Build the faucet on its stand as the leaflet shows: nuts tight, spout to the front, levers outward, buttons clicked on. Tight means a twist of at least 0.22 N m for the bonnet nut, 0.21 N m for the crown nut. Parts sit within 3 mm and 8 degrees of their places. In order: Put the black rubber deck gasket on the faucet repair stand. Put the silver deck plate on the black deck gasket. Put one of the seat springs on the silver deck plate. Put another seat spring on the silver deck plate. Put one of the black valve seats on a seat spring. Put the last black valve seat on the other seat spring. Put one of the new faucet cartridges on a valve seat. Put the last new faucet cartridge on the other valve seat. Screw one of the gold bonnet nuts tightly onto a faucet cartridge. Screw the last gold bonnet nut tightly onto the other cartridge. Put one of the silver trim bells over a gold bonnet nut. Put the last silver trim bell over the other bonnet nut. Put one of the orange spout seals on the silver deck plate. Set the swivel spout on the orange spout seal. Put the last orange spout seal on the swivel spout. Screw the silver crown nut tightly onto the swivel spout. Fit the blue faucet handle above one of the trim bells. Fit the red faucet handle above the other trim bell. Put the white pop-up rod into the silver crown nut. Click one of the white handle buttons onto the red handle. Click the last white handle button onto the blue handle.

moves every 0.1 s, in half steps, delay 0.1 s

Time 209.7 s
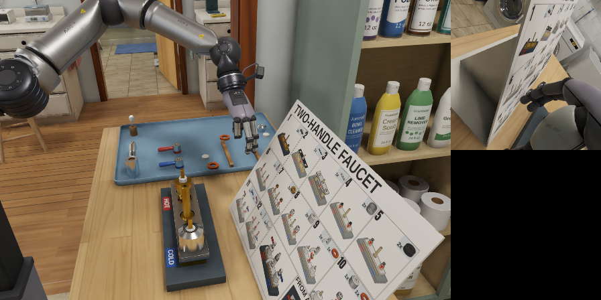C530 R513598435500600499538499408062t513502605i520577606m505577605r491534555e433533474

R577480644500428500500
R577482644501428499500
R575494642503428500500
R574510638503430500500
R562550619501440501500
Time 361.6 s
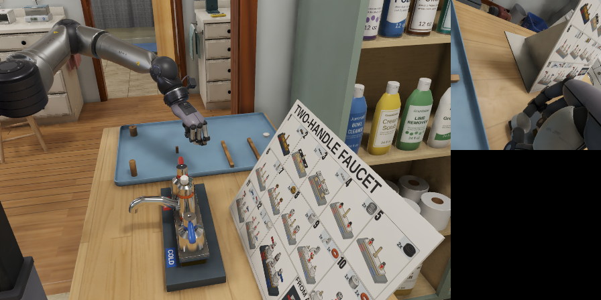C530 R480613449500600501567500426008t515524590i515553592m505537553r492534548e398553497

R470450354499518499500
R471458364499516499500r500501500e569452472
R475484393500512500500
R482510427499508501500
R489520461
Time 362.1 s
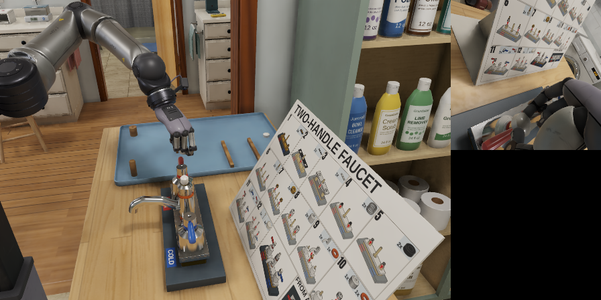C530 R475605423501600500560500420008t514524590i515553592m505538553r492536547e410544492

hold
hold
hold
hold
hold
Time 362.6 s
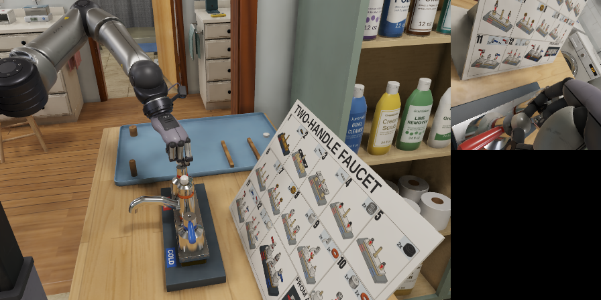C530 R474608420500600500559500419008t514524590i515553592m505538553r492536547e412543492

R499502499497500497500
R501506499494500497500
R501508499
R500510500
R499512499
R497512500
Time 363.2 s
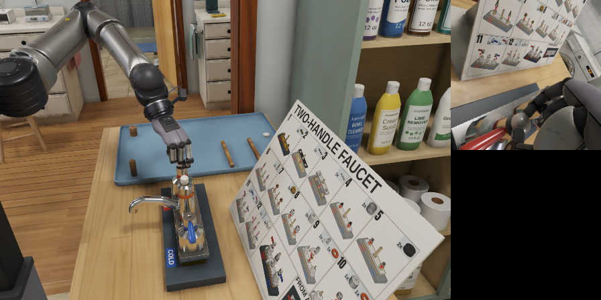C530 R475610420501600497559497419008t514524590i515553592m505538553r492536547e412545492

hold
R497504500
hold
hold
Rt500504499i501495498
R499502499500502500500t500501499i500498499
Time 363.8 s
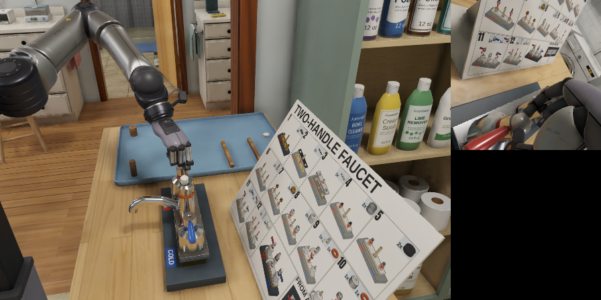C530 R475611420502600497559497419008t514524590i515553592m505538553r492536547e412545492

Rt500499500i500501500
R499498501t500498500i500502500
R496484504t500496501i500503500
R492472510500498500500t499495501i499504500
R486474518t499495500i499505500m500499504r500499504
R482484525t499498500m500500505r500498505
